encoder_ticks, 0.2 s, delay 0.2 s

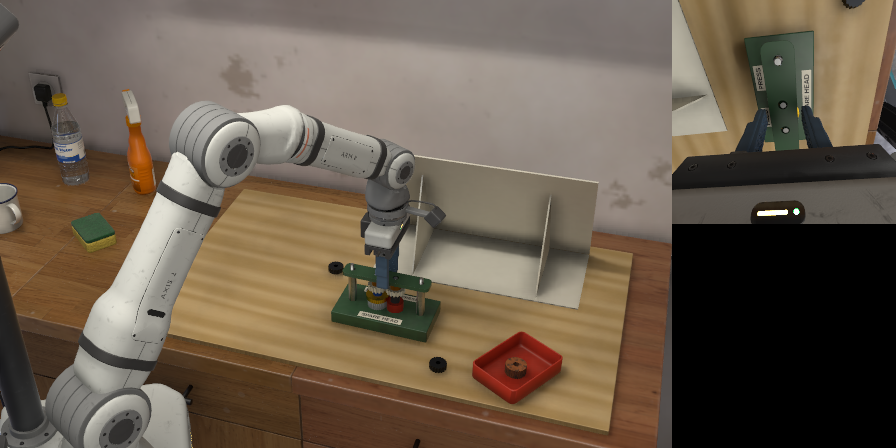R joints -32 31 91 0 57 -116, 545 304 111, 0 0 -100, -53 -85 0, 41. Torso joints 517. Base. Camera 230 -961 1077, 15 82 -55, 98 -19 -2
1684,2401,3087,2050,2701,729,41,517,0,0,2048

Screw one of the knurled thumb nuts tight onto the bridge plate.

1713,2371,3077,2051,2741,700,41,517,0,0,2048
